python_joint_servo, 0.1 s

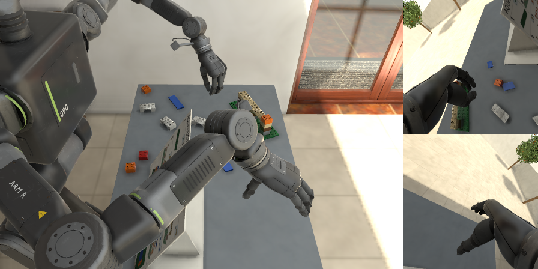R joints 86 37 -80 95 -124 78 -121, 568 -145 1095, 0 0 -100, 100 0 0, 96, tips 15 -12 123, 21 106 124, 4 106 125, -13 107 122, -28 104 102. L joints 30 93 -52 110 107 -35 -36, 361 400 963, 0 -1 -100, -76 65 0, 7, tips 15 -38 122, 23 -60 125, 6 -60 124, -10 -41 63, -21 -40 57. Torso joints 383. Base. Camera 478 -599 1688, -11 72 -69, 99 15 0
right.servo_j([1.505, 0.644, -1.395, 1.655, -2.161, 1.359, -2.120])
right.gripper.move(0.096)
right.move_thumb(0.015, -0.012, 0.123)
right.move_index(0.021, 0.106, 0.124)
right.move_middle(0.004, 0.106, 0.125)
right.move_ring(-0.013, 0.107, 0.122)
right.move_little(-0.028, 0.104, 0.102)
left.servo_j([0.527, 1.630, -0.915, 1.927, 1.875, -0.615, -0.623])
left.gripper.move(0.007)
left.move_thumb(0.015, -0.038, 0.122)
left.move_index(0.023, -0.060, 0.125)
left.move_middle(0.006, -0.060, 0.124)
left.move_ring(-0.010, -0.041, 0.063)
left.move_little(-0.021, -0.040, 0.057)
torso.move(0.383)
base.move(0.000, 0.000, 0.000)

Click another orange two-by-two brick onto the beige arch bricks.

right.servo_j([1.505, 0.645, -1.395, 1.656, -2.161, 1.359, -2.120])
left.servo_j([0.525, 1.632, -0.915, 1.935, 1.861, -0.609, -0.614])
left.gripper.move(0.015)
left.move_thumb(0.015, -0.032, 0.124)
left.move_index(0.023, -0.061, 0.125)
left.move_middle(0.007, -0.062, 0.125)
left.move_ring(-0.010, -0.041, 0.064)
left.move_little(-0.021, -0.040, 0.059)
